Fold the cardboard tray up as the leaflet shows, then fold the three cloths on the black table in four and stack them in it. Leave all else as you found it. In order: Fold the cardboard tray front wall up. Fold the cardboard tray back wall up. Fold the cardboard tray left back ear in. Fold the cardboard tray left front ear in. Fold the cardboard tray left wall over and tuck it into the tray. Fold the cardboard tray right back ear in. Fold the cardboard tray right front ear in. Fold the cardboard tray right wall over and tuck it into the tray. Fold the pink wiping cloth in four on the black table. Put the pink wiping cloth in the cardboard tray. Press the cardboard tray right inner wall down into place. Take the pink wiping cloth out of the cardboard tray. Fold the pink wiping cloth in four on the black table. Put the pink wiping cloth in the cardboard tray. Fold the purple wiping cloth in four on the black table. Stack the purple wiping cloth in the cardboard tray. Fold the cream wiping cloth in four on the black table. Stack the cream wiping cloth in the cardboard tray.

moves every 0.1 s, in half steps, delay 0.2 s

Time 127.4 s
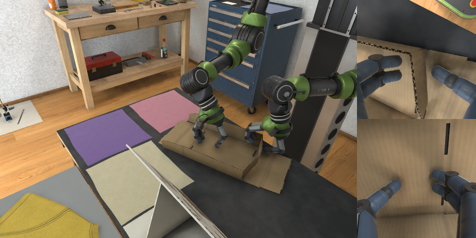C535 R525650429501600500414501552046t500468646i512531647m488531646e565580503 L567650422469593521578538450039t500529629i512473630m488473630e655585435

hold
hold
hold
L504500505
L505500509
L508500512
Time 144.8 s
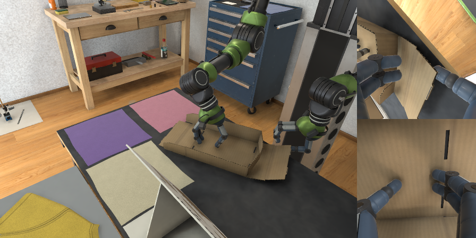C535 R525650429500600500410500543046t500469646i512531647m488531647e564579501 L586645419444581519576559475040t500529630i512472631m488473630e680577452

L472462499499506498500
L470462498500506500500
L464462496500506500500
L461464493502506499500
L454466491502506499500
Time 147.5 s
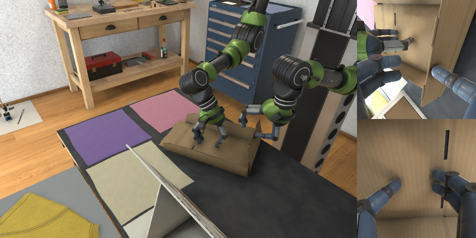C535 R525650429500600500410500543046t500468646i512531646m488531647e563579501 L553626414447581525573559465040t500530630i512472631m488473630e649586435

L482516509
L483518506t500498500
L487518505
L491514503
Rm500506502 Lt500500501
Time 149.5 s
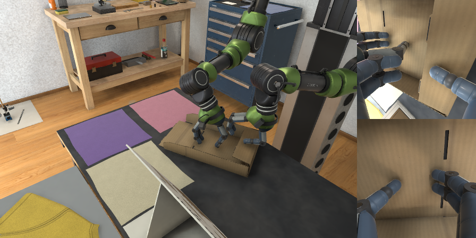C535 R525650429500600500410500543046t500468646i512531647m488531647e564579501 L547637417455587521578549462037t500527629i512472631m488473630e641586433

Lt500506502
hold
hold
Lt500505502
hold
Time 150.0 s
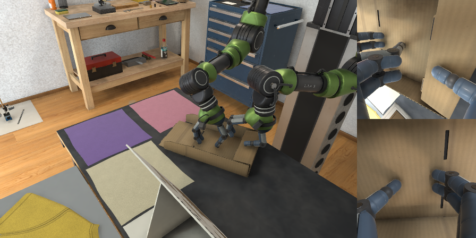C535 R525650429500600500410500543046t500468646i512531647m488531646e564579501 L547639417458588520580547462040t500530629i512472631m488473630e640586432

Lt500504502
hold
hold
Rt500495500 Lt500503502
Ri500505501
Rm500507502
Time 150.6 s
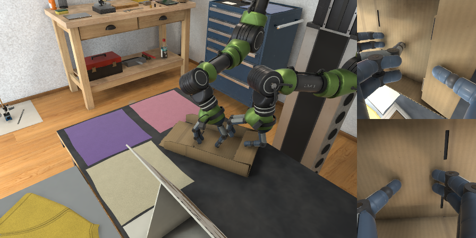C535 R525650429500600500410500543046t500468646i512531647m488531646e564579501 L547639417458588520580547462041t500530630i512472631m488473630e640586432

Lt500502501
hold
Rt500496502
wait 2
Ri500505502
Lt500502500
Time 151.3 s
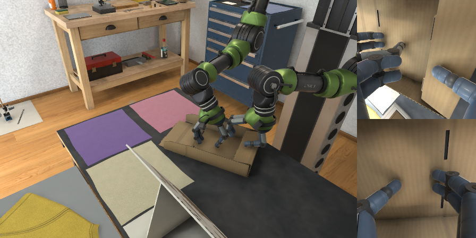C535 R525650429500600500410500543046t500468645i512531646m488531646e564579501 L547639417458588520580547462040t500530630i512472631m488473630e640586432

hold
Rt500495501 Lt500501500
hold
hold
hold
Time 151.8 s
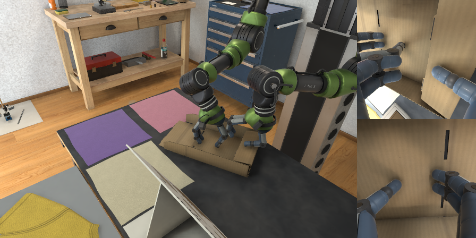C535 R525650429500600500410500543046t500468646i512531647m488531647e564579501 L547639417458588520580547462040t500530629i512472631m488473630e640586432

Rm500506502
hold
Lt500501501
Rt500495501
hold
Ri500505501 L500504500
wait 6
L500498500501500502500
L502490499503500503500
Rm500506501 L505480496505500507500
L511472494505500509500
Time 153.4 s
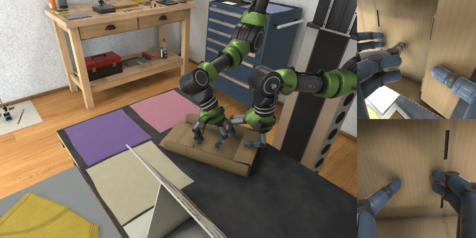C535 R525650429500600500410500543046t500468646i512531647m488531647e564579501 L547639417458588520580547462040t500529630i512472631m488473630e640586432

L519468489506500511500
L529466485506500511500
L538470482506500511500
L543476478504500511500
L547484477503500509500
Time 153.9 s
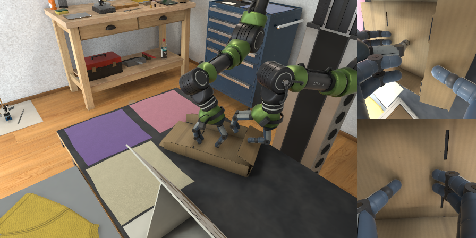C535 R525650429500600500410500543046t500468645i512531646m488531646e564579501 L550633416452585523576553464040t500530630i512472631m488473630e645586434

L548492474
Rt500494501 L547498477501500504500t500499500
L543502478
Rm500505502 L531504485t500499499
hold
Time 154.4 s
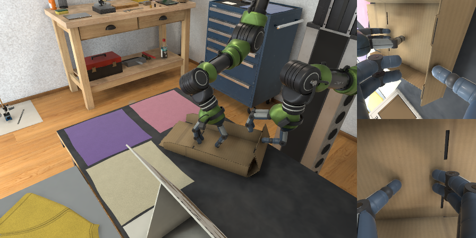C535 R525650429500600500410500543046t500468645i512531646m488531646e564579501 L560629411447581525573559465041t500530630i512472631m488473630e654585438

hold
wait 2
L498502501
Re497492497 Le500494500
R501526504e496482495 Le500484500
Re494470494 L499502498e501474502
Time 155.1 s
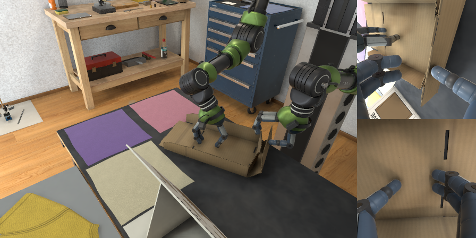C535 R525650429500600500410500543046t500468645i512531646m488531647e564579501 L564629409447581525573559465040t500529629i512472631m488473630e657585440

Re493462492 Le503466501
Re490454489 Le503460501
Re486448486 Le503456501
Re486442484 Le500452500
Re483438481 Le500450500
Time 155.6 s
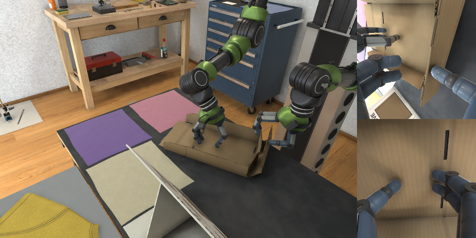C535 R525650429500600500410500543046t500468645i512531646m488531647e563573500 L564629409447581525573559465040t500529629i512472631m488473630e657579440

Re479434478 Le497450499
Rt500495502i500506502e478434474 Le497452499
Re478438474 Le497456499
R503524503e478444474 L497500499e497462499
Re479452476 Le497470499
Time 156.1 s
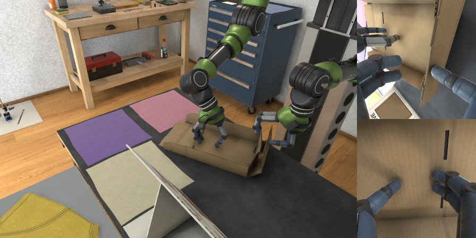C535 R525650429500600500410500543046t500468645i512531646m488531646e559560496 L564629409447581526573559465040t500529629i512472631m488473630e657569440

Rt500495501e482460479
L497500499
R502524506
R502522506
hold
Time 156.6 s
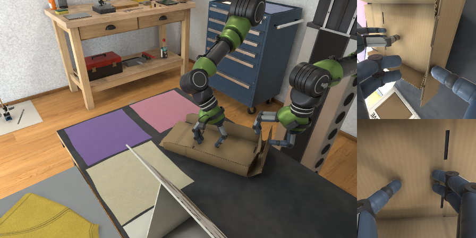C535 R525650429500600500410500543046t500468646i512531647m488531647e557551493 L564629409447581525573559465040t500529629i512472631m488473630e656562440

R501520504i500506501
hold
Lt500501500i500499500m500499500
L509502495
Rm500505501 L524502489503500501500
L538506482t500501500i500499500m500498500
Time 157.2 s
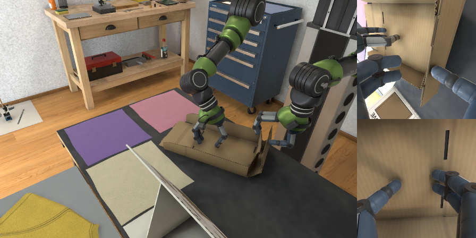C535 R525650429500600500410500543046t500468646i512531647m488531647e557551493 L564629409447581525573559465040t500529629i512472631m488472630e656562440

L544510480503500503500
L544516480t500501500i500498500
L538522482501500504500
L531530485i500499500
L525538487
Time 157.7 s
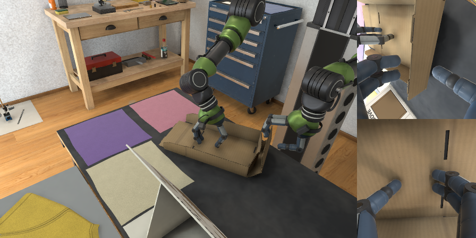C535 R525650429500600500410500543046t500468646i512531646m488531647e557551493 L571631406446579527572561466043t500531629i512471631m488470630e659562444

L516534490
L509522495
hold
hold
Rt500495500
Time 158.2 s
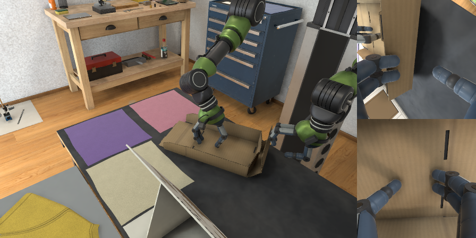C535 R525650429500600500410500543046t500468646i512531646m488531647e557551493 L577637403444579527571562466044t500531629i512470631m488470630e660561446

hold
L496502499
L491506503
L481506507
Rt500496501 L471500513
Ri500506502m500505502 L461492516
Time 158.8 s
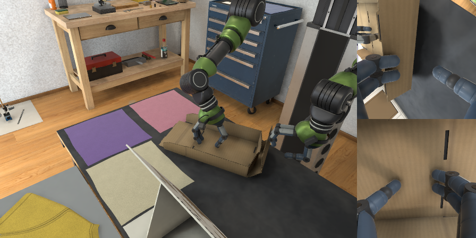C535 R525650429500600500410500543046t500467645i512531646m488531646e557551493 L576637404445579527571562466044t500531629i512470631m488470630e660561446

R504520505t500496502 L456490520
L455494522499502498500
L455500522499502496500
Ri500506502 L456506520498500494500
L458510519497500492500
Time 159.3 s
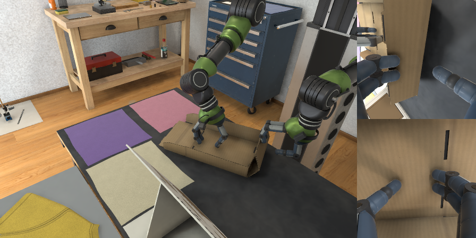C535 R525650429500600500410500543046t500468645i512531647m488531647e557551493 L569637407445579527571561466044t500531629i512470630m488470630e658562442

L462514518497500491500
Rt500495501 L466520517496500489500
R501522504 L471524513496500489500
L478526510493500487500
L485522505494500489500
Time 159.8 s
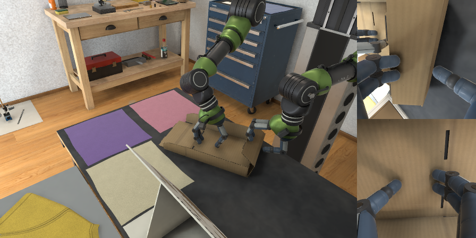C535 R525650429500600500410500543046t500468646i512531647m488531647e557552493 L561639411450583525574556464044t500531629i512470630m488470630e652563437

Rt500495501 Lm500499501
R502520506i500506501 L496508499499500496500
Li500500501
hold
hold
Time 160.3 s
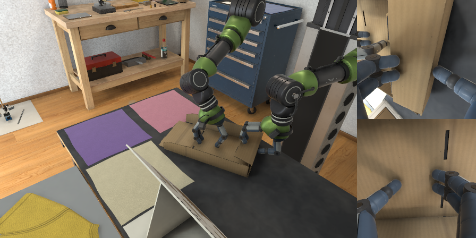C535 R525650429500600500410500543046t500468646i512531647m488531647e557551493 L558642413455586522578550462044t500531629i512470630m488470630e647563435

hold
L498502501499500498500t500499500i500501500m500501500
L496506501497500491500t500498499i500502499
L494512502491500482500t500495499i500504499m500504499
L494516502489500474500t500491497i500507498m500507498
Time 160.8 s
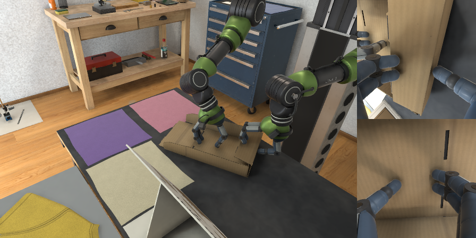C535 R525650429500600500410500543046t500468646i512531647m488531647e557551493 L558643413455587522578550462044t500531629i512469631m488469631e647563435

Rm500504501 L496518501485500469500t500493498i500505499
L498518501484500467500t500497500m500504500
L500518500484500467500
L500518500485500469500
L502518499487500471500
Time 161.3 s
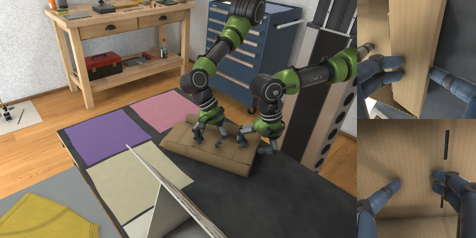C535 R525650429500600500410500543046t500468646i512531647m488531647e557551493 L558645413473595513586530459033t500525627i512474629m488474629e639563432

L502518499488500472500i500500501
L504518499489500476500
L506516498490500478500
L506514498491500482500
L504510499495500487500i500501500
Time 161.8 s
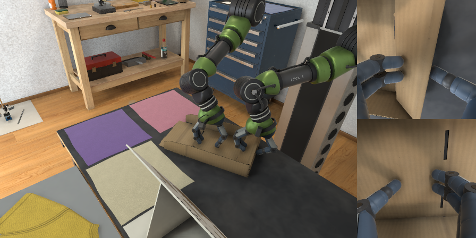C535 R525650429500600500410500543046t500468646i512531646m488531646e557551493 L558648412492600504590509457032t500524628i512475629m488475629e628562431

L504508499
Li500501500
Rm500505501
Rt500496501
hold
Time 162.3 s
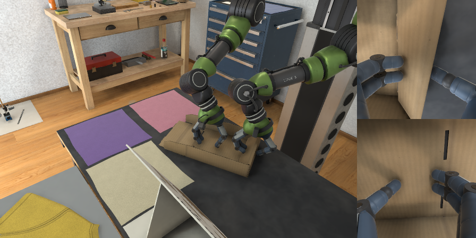C535 R524650429500600500410500543046t500467646i512531646m488531646e557551493 L559649412498600501590502457032t500524628i512475629m488475629e623561430

hold
Rt500497501i500507502 L500500500500500500500
Rm500505502
Lt500498500i500502500m500502500
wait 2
Rt500497500 L500504500i500503500
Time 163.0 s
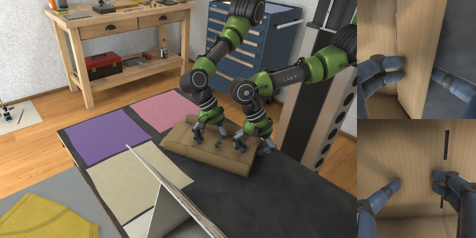C535 R525650429500600500410500543046t500468646i512531646m488531646e557551493 L559649412498600501590502457032t500524628i512475630m488475630e623561430

L500504500499500498500
L500506500
Ri500508502 L503510497i500502500m500502500
L503512497
L505512496
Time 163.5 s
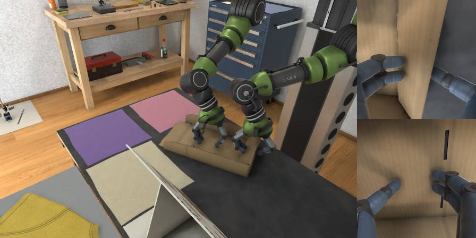C535 R525650429499600500410499543046t500467645i512531647m488531647e557552493 L559649412499600501590502457030t500523628i512476630m488476630e622561430

Rt500498501m500506501 L506512498
L506510498
L506510498
L506510498
L506508498
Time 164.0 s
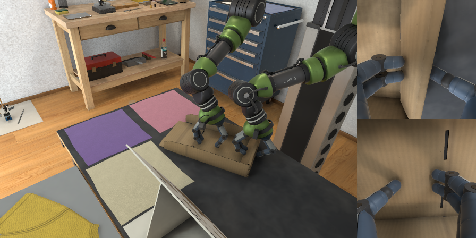C535 R525650429499600500410499543046t500468645i512531647m488531646e557552493 L559651412499600501590502457029t500522628i512476629m488476629e622561430

L506508498
L505506496
Rt500498502m500505502 L505506496
hold
L504504499
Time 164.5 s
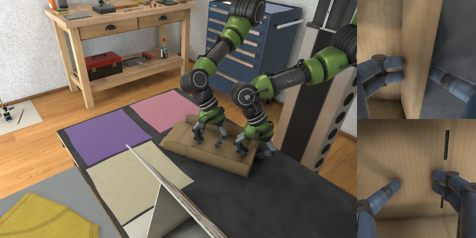C535 R525650429500600500410500543046t500468645i512531647m488531646e557552493 L560652411499600501590502457029t500522628i512476630m488476629e623561430

R502522506t500497501i500507501
hold
L502504499t500499499i500502500
R502520506 Lt500497499i500504500m500504500
Lt500497499
Rm500505501 Lt500497499i500505499m500505499
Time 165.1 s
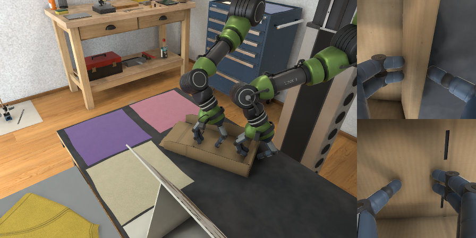C535 R525650429500600500410500543046t500468646i512531647m488531647e557551493 L560652411499600501590502457029t500522628i512476630m488476629e623561430

Rt500497500 Lt500497499i500505499m500505499
Rm500505501 Lt500496499i500506499m500506499
Ri500506501 Lt500496499
Lt500496499i500507499m500507499
Li500507498m500507498
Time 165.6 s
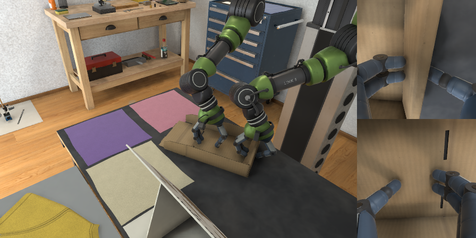C535 R524650429500600500410500543047t500467645i512531646m488531646e557551493 L560652411498600501590502456022t500517627i512478630m488478630e623561430

R504520505t500498501 Lt500496498
Li500507497m500507497
Ri500506502 Lt500495497i500508497m500508497
Rt500498501 Lt500493497i500509497m500509497
L506502498i500509497
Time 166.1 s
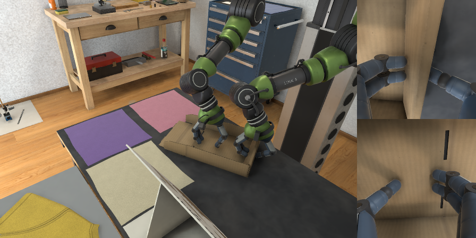C535 R525650429500600500410500543047t500468645i512532646m488531646e557551493 L560652411498600501590502457020t500517627i512479630m488479630e623561430

L506502498499500498500t500493497m500509497
L508500497t500492496i500510496m500510496
Ri500505502
Rt500499501 L507498495t500492495i500511495m500511495
L507498495499500496500t500492495i500512495m500512495
L509496495t500491495
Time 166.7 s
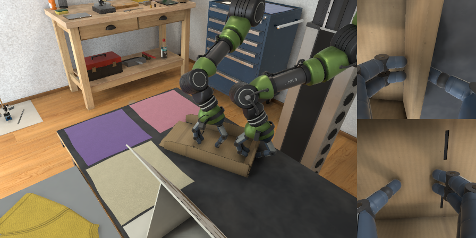C535 R525650429500600500410500543047t500468645i512532646m488531646e557552493 L560652411498600501590502456019t500516627i512479630m488479630e623561430

hold
L509494497t500491494i500513494m500513494
Rm500506502 L511494496t500491494i500514494m500514494
Ri500505502 L511494496i500515493m500514493
L511496494t500490494m500515493
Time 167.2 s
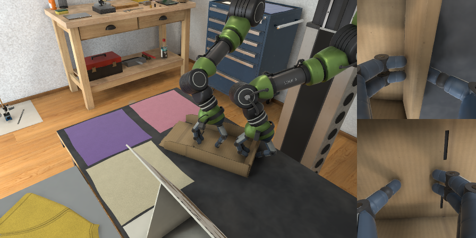C535 R525650429500600500410500543047t500467646i512531646m488531646e557552493 L560652411499600500590501456018t500515627i512479631m488479631e623561430

L511496494t500490493
L511496494
Rt500500501 L511496496t500490493i500516492m500515492
Rt500501500m500507502 L511496496m500516492
L511496496t500488492i500518491m500518491
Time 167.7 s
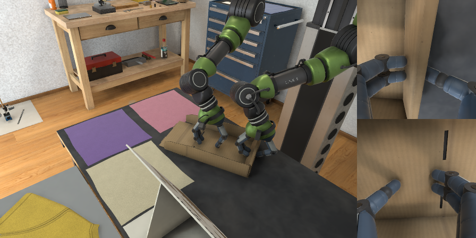C535 R525650429500600500410500543046t500467646i512530647m488530647e557552493 L561651411499600501590501456017t500513626i512479631m488479630e624561430

Rm500508502 L511494496t500488492i500518491m500518491
Ri500506502
Rt500502501 L508496497499500498500t500491495i500515493m500514493
Lt500495498i500510496m500510496
Lt500498501i500507498m500507498
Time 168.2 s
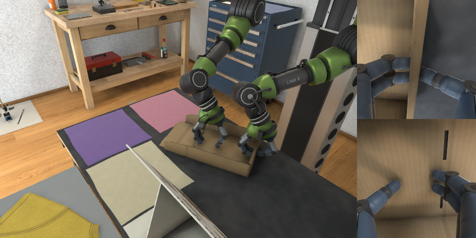C535 R525650428500600500410500543046t500467645i512531647m488530647e557552493 L562651410500600500590501456004t500508624i512487629m488487628e625562430

Rm500508501 Lt500501502i500505498m500505498
Rt500502500 Lt500501501i500504498m500503498
Li500502499m500502499
Rt500502500 Lt500498498i500501499m500502499
Li500502499m500502499
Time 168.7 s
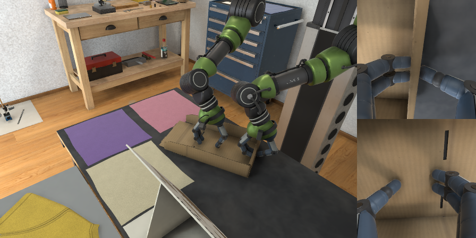C535 R525650428500600500410500543047t500467646i512531647m488531647e557552493 L562651410500600500590500456007t500510627i512486631m488486630e625562430

Lt500502502i500501499m500501499
Rt500502500i500505501 L502500499t500500502i500505498m500505498
L500502500t500496498i500508496m500508496
L500504500t500489493i500512494m500512494
L500504500t500489492i500512493m500512493
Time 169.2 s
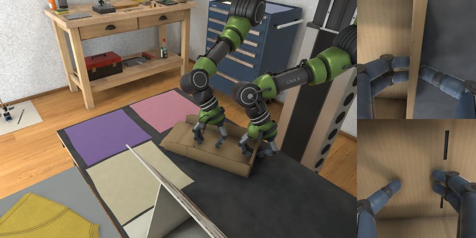C535 R525650428500600500410500543047t500468646i512532647m488532647e557552493 L562651410500600500590500456008t500510628i512485631m488485631e625562430

L500506500t500490494i500512494m500512494
L500506500
L500510500i500512494
Rt500502500m500506502 L500516500
L500516500
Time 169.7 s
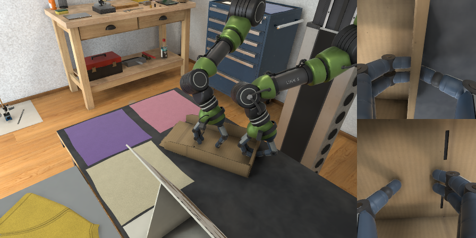C535 R525650428500600500410500543047t500468645i512532646m488532646e557551493 L562651410500600500590500456004t500508626i512487630m488487630e624561430

hold
Ri500504502 Lt500489493i500513494m500512494
R500522506m500505502 Lt500488493m500513494
Rt500502500 L500514500t500488492i500514493
Lt500487492m500514493
Ri500503501
R501512508 L500512500
R501494508 L502510499
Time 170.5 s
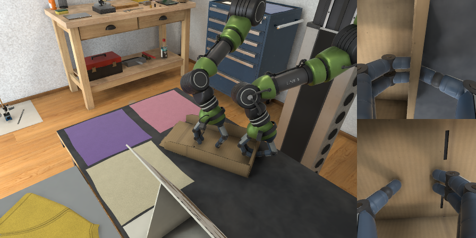C535 R525650428499600500410499543047t500468645i512532647m488532647e557551493 L562652410499600500590501456003t500508625i512487629m488487629e624561430

R499476509m500504501 L502506499
R498458507m500504501 L502504499
R496442506501496502500t500499500i500498499m500498499 L504502499
R496436508503492509500i500497499m500496499 L506500498
R490434508505488515500 L511500496
